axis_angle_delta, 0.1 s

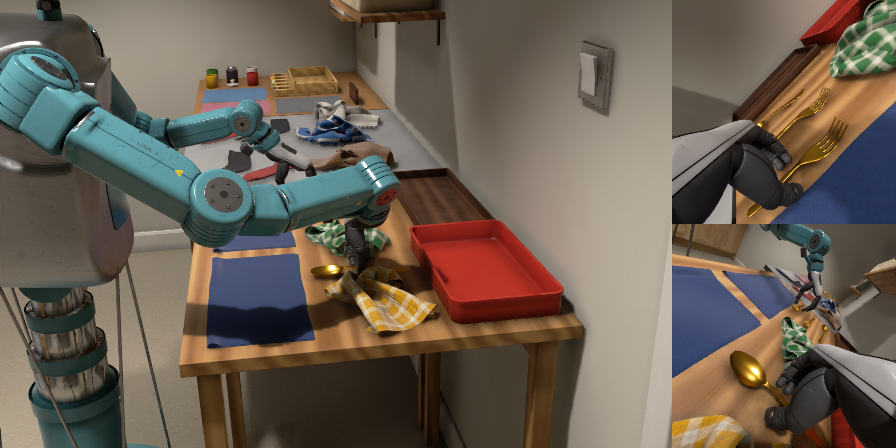R 561 -114 18, 0 0 -100, 4 100 0, 30, tips 15 25 125, 21 69 125, 4 69 125. L 506 299 15, 0 0 -100, -99 12 0, 30, tips 15 -24 125, 21 -69 125, 4 -69 125. Base. Camera 296 -1361 603, 17 92 -37, 98 -19 -3

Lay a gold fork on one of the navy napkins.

right position: 0.0 -0.1 -0.1; gripper: 2.4; thumb: 0.0 0.6 0.0; index: 0.0 -0.5 0.0; middle: 0.0 -0.5 0.0
left position: 0.0 0.0 0.0; rotation: -0.09 -0.99 0.14 0.1; gripper: 2.4; thumb: 0.0 -0.6 0.0; index: 0.0 0.5 0.0; middle: 0.0 0.5 0.0
base: 0.0 0.0 0.0
